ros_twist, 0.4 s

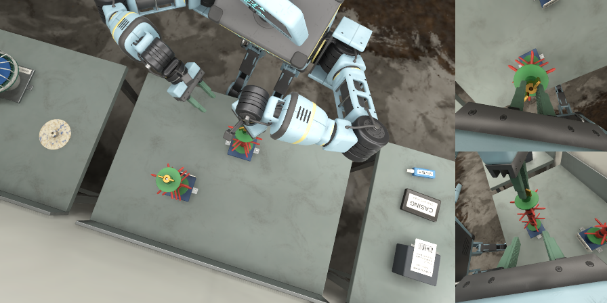R 429 -35 1095, 0 71 -71, 100 0 0, 46. L 431 116 1082, -1 0 -100, -41 -91 0, 21. Camera 686 201 1960, -18 -11 -98, -53 85 0

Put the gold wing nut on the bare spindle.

right_twist: {linear: {x: 0.000, y: 0.000, z: 0.000}, angular: {x: 0.00, y: 0.00, z: 0.00}}
right_gripper: {position: 0.046}
left_twist: {linear: {x: 0.000, y: 0.001, z: 0.000}, angular: {x: -0.01, y: 0.01, z: -2.05}}
left_gripper: {position: 0.000}
